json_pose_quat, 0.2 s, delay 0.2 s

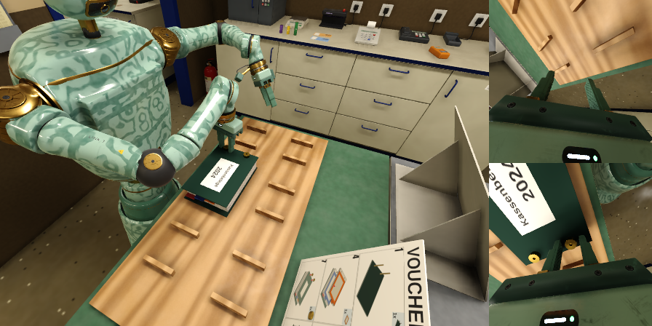R 394 109 78, 0 0 -100, -98 20 0, 33. L 469 334 152, 52 -17 -84, -53 71 -47, 59. Base. Camera 702 -407 609, -29 63 -72, 90 43 2
{"right": {"position": [0.394, 0.109, 0.078], "rotation": [0.001, 0.631, -0.776, 0.001], "gripper": 0.033}, "left": {"position": [0.469, 0.334, 0.152], "rotation": [0.223, -0.337, 0.898, -0.176], "gripper": 0.059}, "base": [0.000, 0.000, 0.000]}

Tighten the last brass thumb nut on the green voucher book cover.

{"right": {"position": [0.394, 0.110, 0.077], "rotation": [0.000, 0.831, -0.556, 0.000], "gripper": 0.006}}
